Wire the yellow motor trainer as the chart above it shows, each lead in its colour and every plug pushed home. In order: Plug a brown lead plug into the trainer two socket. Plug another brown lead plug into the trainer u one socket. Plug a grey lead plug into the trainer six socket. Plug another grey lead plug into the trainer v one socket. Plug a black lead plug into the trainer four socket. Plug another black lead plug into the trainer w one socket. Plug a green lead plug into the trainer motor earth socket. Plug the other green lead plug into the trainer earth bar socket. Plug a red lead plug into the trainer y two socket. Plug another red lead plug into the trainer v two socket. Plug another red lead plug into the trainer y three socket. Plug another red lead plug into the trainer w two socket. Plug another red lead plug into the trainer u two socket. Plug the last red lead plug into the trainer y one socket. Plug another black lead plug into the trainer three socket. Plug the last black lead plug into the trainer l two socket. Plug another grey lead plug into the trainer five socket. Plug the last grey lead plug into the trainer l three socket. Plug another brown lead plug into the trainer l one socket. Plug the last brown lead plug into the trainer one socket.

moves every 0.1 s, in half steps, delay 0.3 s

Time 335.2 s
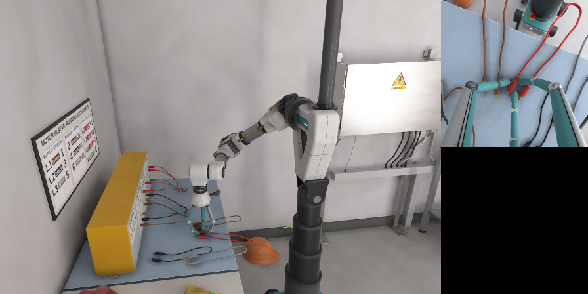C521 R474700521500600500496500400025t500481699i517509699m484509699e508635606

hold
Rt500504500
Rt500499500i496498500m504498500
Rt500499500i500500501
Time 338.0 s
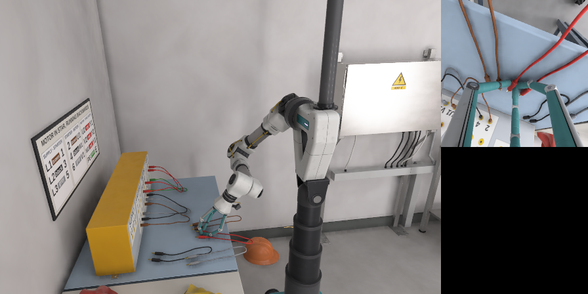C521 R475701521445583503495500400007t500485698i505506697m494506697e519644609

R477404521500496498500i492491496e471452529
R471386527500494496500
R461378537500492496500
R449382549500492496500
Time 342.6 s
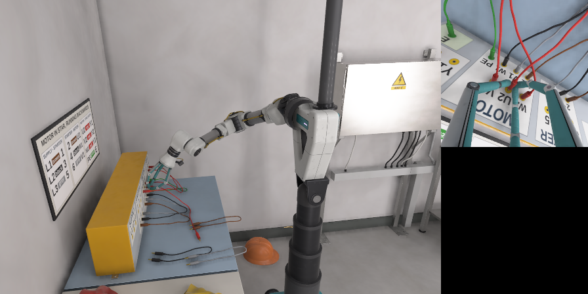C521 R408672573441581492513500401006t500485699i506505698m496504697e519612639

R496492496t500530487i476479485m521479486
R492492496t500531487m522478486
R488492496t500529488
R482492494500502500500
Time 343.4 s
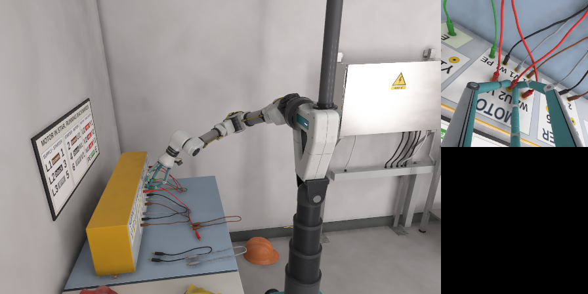C521 R407671573442581492513500401005t500485698i505504697m497504697e518612638

R476494493500502502500
R476494493t500528489i471483484m524483485
hold
hold
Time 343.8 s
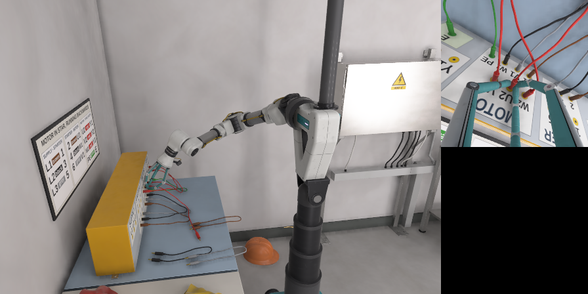C521 R406671572442581493511500401005t500485698i507504697m499504697e517613637

hold
hold
hold
hold
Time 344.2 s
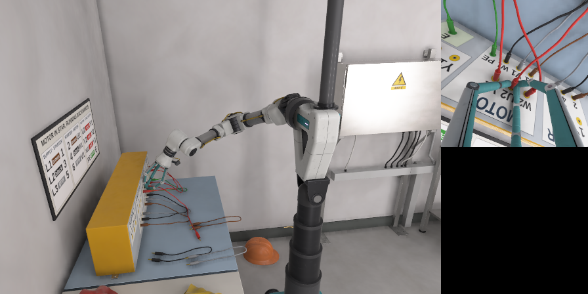C521 R404671572442581494510500401006t500486698i509505698m502505696e516613636

hold
R496496494
R500496496t500520493i476486488m516486490
R502496496t500507498i492495497m506495497
R504496496t500499500i501500500m500501500
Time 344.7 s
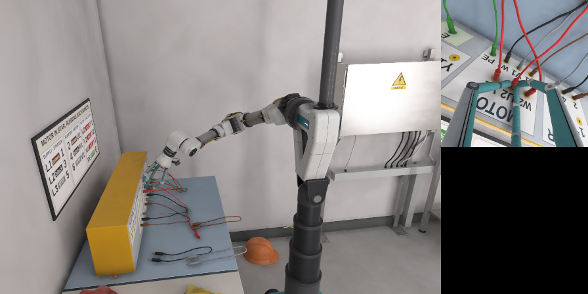C521 R404671573442581494510500401006t500486698i509505698m502505696e516613636

Rt500499500i501500500m499501500
R504496496t500499500i501500500m499501500
R510488496t500499500i501501500m498501500
R518478498t500498500i501501500m498501500
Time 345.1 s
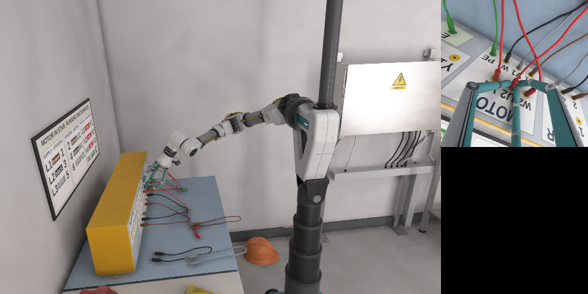C521 R404671572441581494511500401009t500485698i510506698m500506696e516613636

R534464495502496498500
R550456491502486496500i503502500m494502501
R571462476504464488500i504502500m489503502
R583476458504440482500t500500501i504502501m489502503
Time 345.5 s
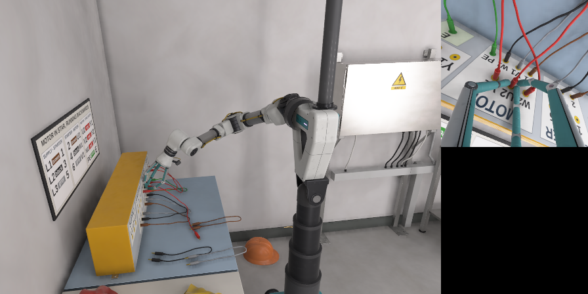C521 R405670572441581493511500401012t500482698i512507698m499507696e517612637

R590498440509424476500m492501502
R588516428511416476500t500500501m496500501
R584530420515414476500m497500500e476480487
R582536416517414478500
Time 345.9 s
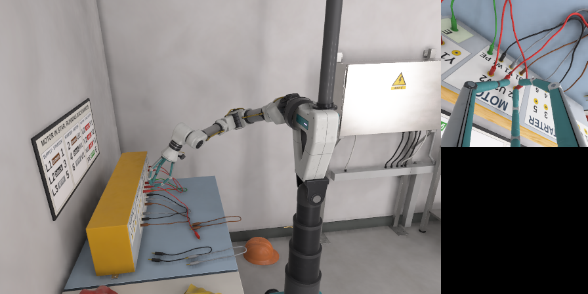C521 R415665569447584486527501404021t500481698i515509699m488509698e520607642

R580538414521414481500
R582538414522412483500
R582538412524412485500
R582538412526412489500
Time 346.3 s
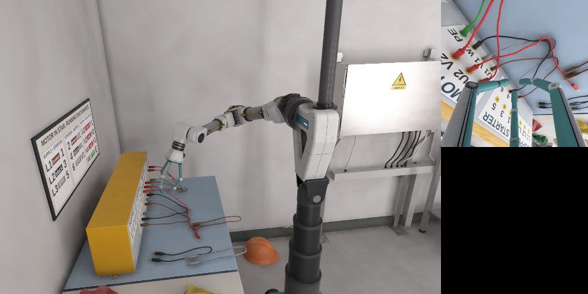C521 R430669556469591472568501427025t500481699i516509699m484509699e517604641

R584540410526414491500
R584540410528414495500
R586542410528414499500
R586542410528414503500e448510413
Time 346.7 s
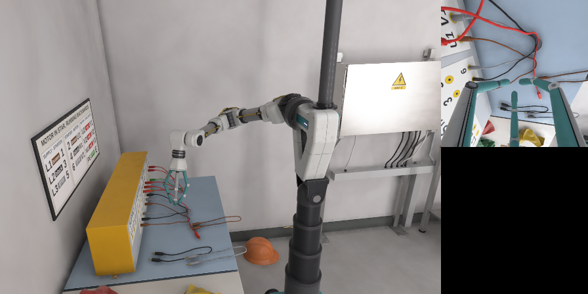C521 R445676542491596475595500468025t500481699i516509699m483510699e508605632

R582544418526420507500e456512415
R572544428522428507500
R553544447516448506500
R535540467508468504500
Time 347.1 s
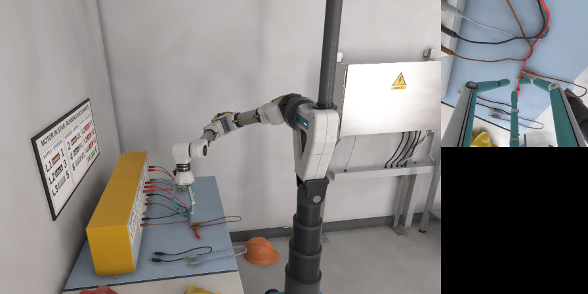C521 R459684528502599489599500517025t500481699i516509699m483510699e499608617

R518528482
hold
R504504496500498500500
R504500498
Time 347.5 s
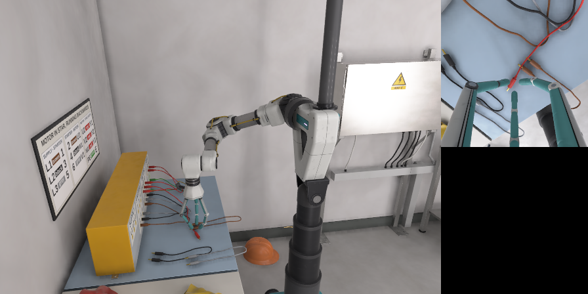C521 R468691519501600500587500549025t500481699i516509699m483510699e494610606

hold
hold
R504508498500504500500
R504520498500506500500
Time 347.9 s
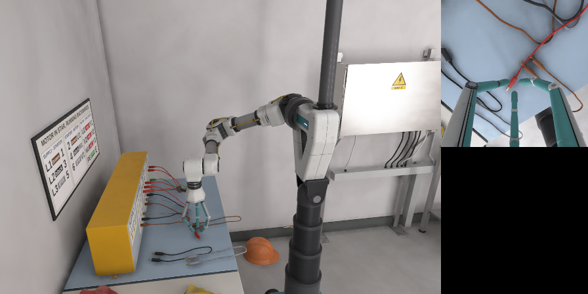C521 R469693518500600500586500551025t500481699i516509699m483510699e494611605

R504530498500506500500
R502534498
R502528498
R502520496500502500500t500503500i498499500m502499500
R502512498t500505500i496498500m504498500
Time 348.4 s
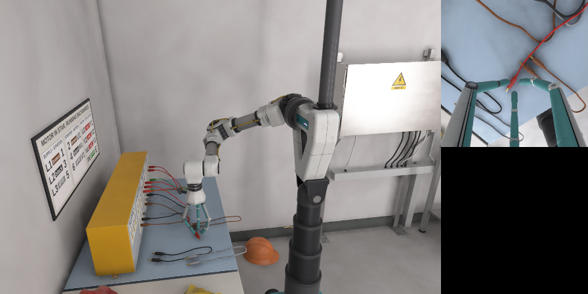C521 R470696518501600500587499549025t500481699i516509699m483510699e495613605

Rt500505500i496498500
Rt500501500i496498500m503498500
Rt500501500i499499500m499500500
Rt500505498i494496498m505497498
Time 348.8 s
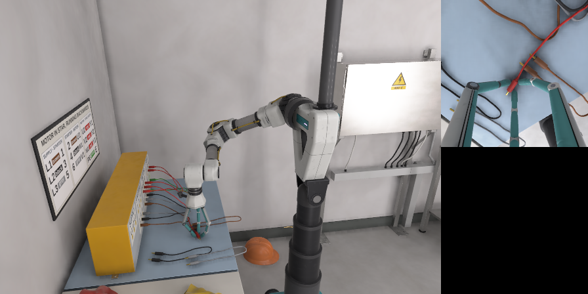C521 R470700518501600500588499548020t500484699i515508699m485508699e495615604

Rt500510497i490494496m510494497
Rm509494497
Rt500509497i494494497
Ri495494498m505495498
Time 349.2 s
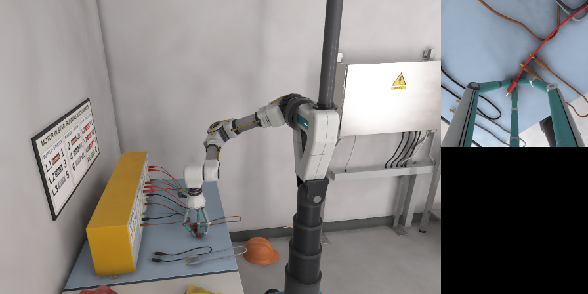C521 R470701518501600500588499548017t500485700i513508700m487508699e495615605

R502498498500506502500
R502500498500532502500
R502500496500562500500
R502500496500586500500
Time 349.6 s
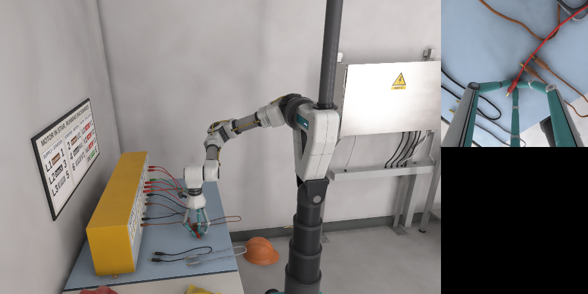C521 R470701518501600500588499548011t500486699i507507698m492507698e495615605

R502500496500596500500
R504500496502600500500
R502500496500602500500m504493498
R502500496500602500500
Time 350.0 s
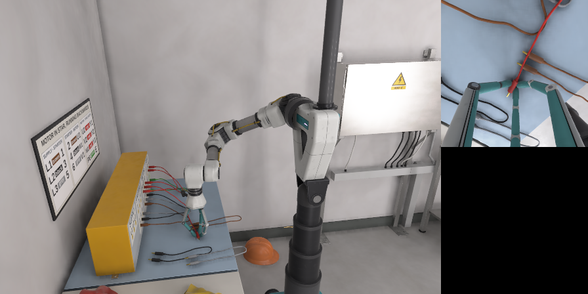C521 R470701518500600500598500522011t500486699i508507698m492508698e496618604

R502500498498596500500
R504502502486570508500
R508502506474538517500
R510504510465516525500
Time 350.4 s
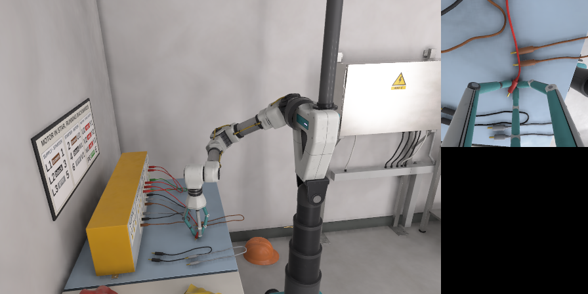C521 R470701517500600500594500466010t500487699i508507698m493508698e499622604

R512504512461504529500
R512504510459500529500
R510506508457498531500
R510506508457498531500t500507498m504492497
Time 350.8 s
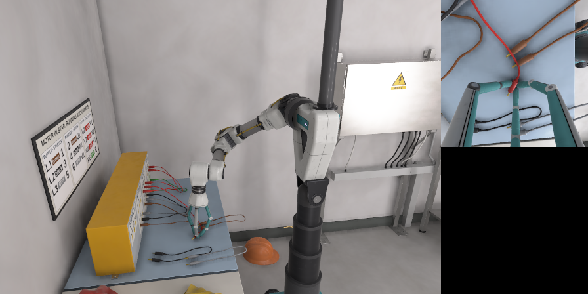C521 R469701517491599489579500439010t500487699i507507698m492508698e505627611

R510506506459498531500
R510506504471498521500
hold
Rt500508498i499495499m503494498
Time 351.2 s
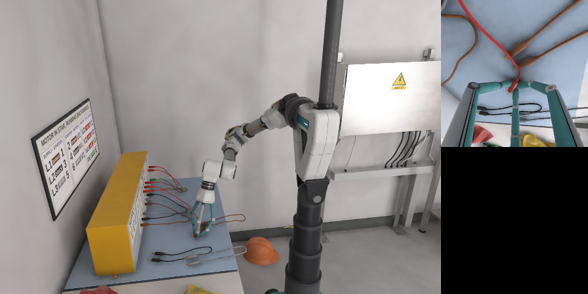C521 R469701518475591467579500439010t500487699i506507697m492508698e518629627

hold
hold
hold
R510496506500500496500t500511497i497493498m505493497
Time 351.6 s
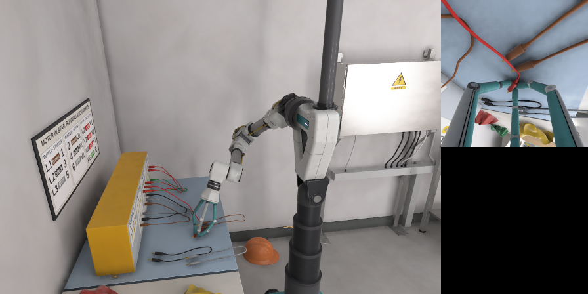C521 R470701518467584456579499439009t500486699i505507697m493507697e527631633

R518488516500500492500t500514495i494490496m509490495
R521466529502502490500t500515495i493490496
R523440533502506490500m508490496
R517408530504512490500t500514495i493490496
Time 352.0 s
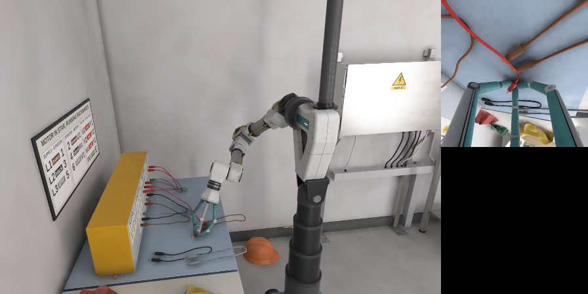C521 R470701518467584456579499439009t500486699i505507697m493506697e527630633

R509384526504518488500
R497370526506522490500
R483370536506524490500
R463386555506524492500
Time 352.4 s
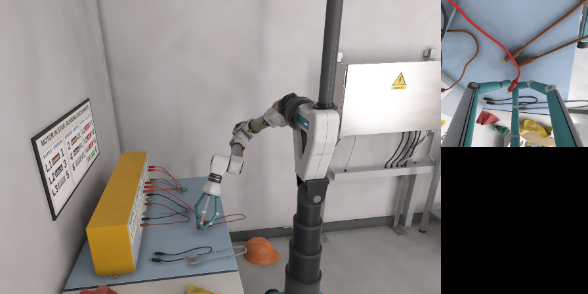C521 R473693523471586458577495436008t500486699i505506697m494506697e527625638

R446410577506524492500
R432442594508524492500i494489496m506490496
R423468604506526494500
R419486610506526494500
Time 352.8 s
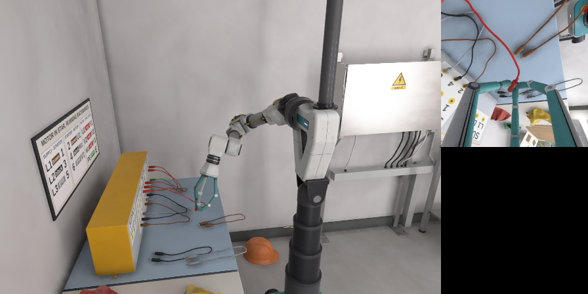C521 R471673529470589464568493427007t500486699i505506697m494506697e523615641

R417492612506526496500
R419496614506526498500e523460529
R419496612506524498500
R417496612506524500500
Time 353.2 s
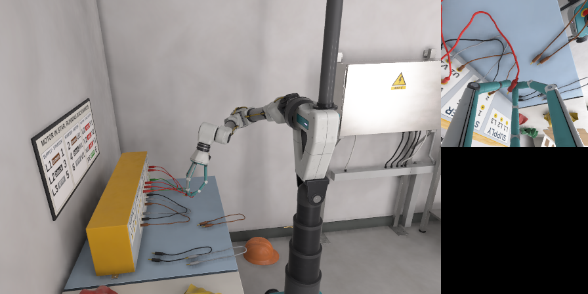C521 R459666547469591472556493418007t500486699i505506697m494506697e525606646

R417498612506526502500
R419498612506526504500
R419498614504526504500t500515495i494488496m505490497
R419496614504526508500
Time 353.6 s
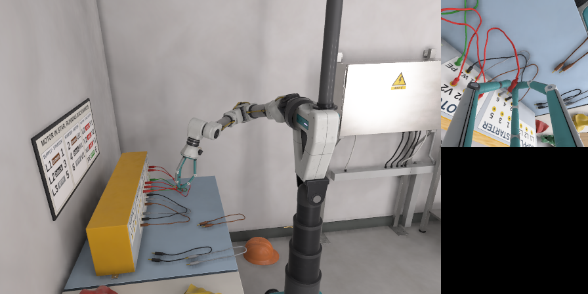C521 R445666566467592479544495410007t500486699i505506697m494506697e528601650

R421498612502526512500
R421500610502526514500
R423504606502524514500
R430508594502520510500
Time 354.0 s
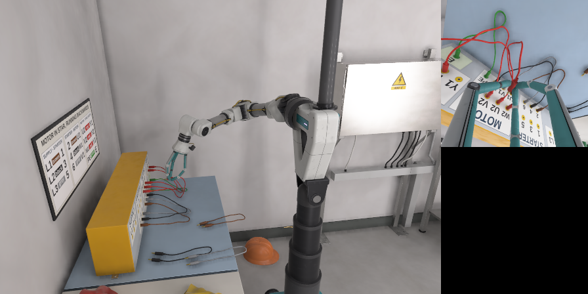C521 R431666585463592486530498405007t500486699i505506697m494506697e530599652

R438516576500516508500
R453522549i495488496m505490497
R467526525
R484520510502502502500
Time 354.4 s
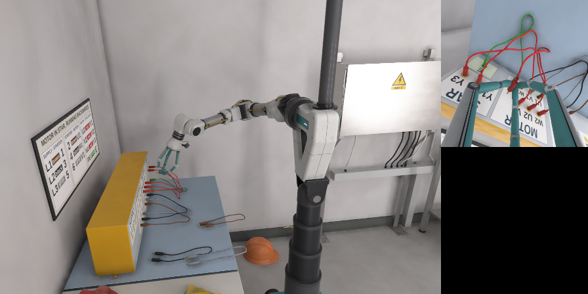C521 R417667604456589492517500402007t500486699i505506697m494506697e531599652

R494510502
hold
hold
Ri496487497m504490498
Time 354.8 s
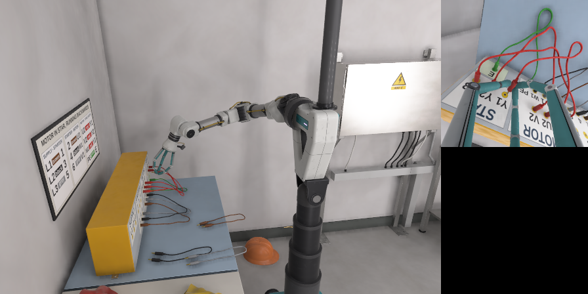C521 R410671611454588493513500401008t500486699i505506697m494505697e529601650

hold
hold
hold
R494496496500500498500
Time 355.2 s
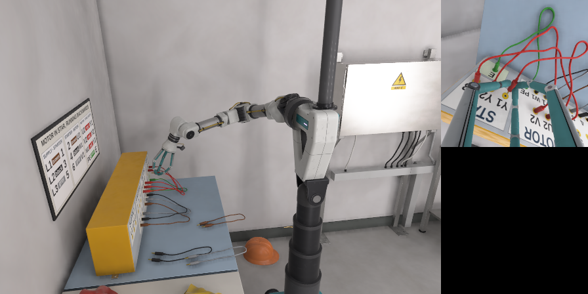C521 R410672611454588494513500401008t500486699i506506697m494505697e529602650

R484498494
R478498493500500496500
R480498493
R484498494
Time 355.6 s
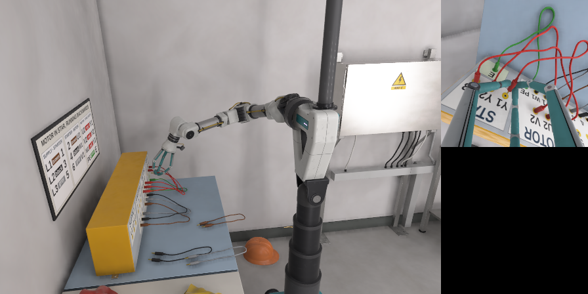C521 R409672610454589494513500401008t500485699i506505698m494505698e528602650

R490498496
R494500496
R494502496
R496500496500500508500t500516494i496487496m503491497
